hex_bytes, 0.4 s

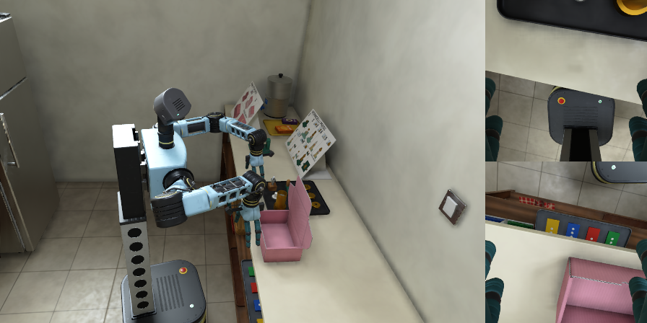R 92 879 913, 0 100 0, -33 0 94, 112, tips 19 -66 131, 19 66 131, -19 66 131, -19 -66 131. L 138 924 1352, 5 99 11, 30 9 -95, 112, tips 19 66 131, 19 -66 131, -19 -66 131, -19 66 131. Base. Camera 1093, 5 53 84, 100 -9 0

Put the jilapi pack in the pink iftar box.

8068017FF800800800000800800800800800800800800800800800800ADE3B364ABF6BB7977000800800800800800800800800800800800800800800800
